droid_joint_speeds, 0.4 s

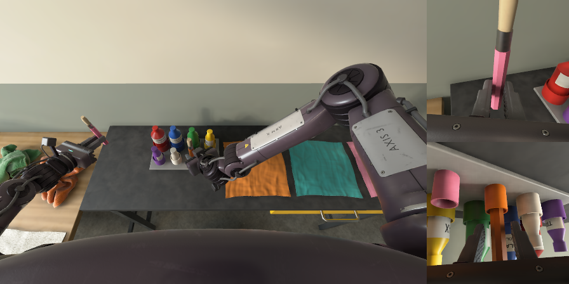R joints 85 8 -139 99 1 -47 -60, 475 80 929, 63 44 -64, -57 82 0, 35. L joints -31 49 15 96 -19 15 -138, 504 422 994, 88 -32 -34, -34 -94 0, 15. Torso joints 871. Base. Head 0 57. Camera 124 3 1568, 54 0 -84, 0 -100 0

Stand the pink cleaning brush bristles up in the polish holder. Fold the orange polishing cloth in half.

[-0.01, 0.20, 0.06, 0.24, 0.07, -0.10, -0.22, 0.64, -0.13, -0.09, 0.00, 0.19, 0.07, -0.10, -0.05, 0.92, 0.002, 0.000, 0.000, 0.000, 0.00, 0.00]
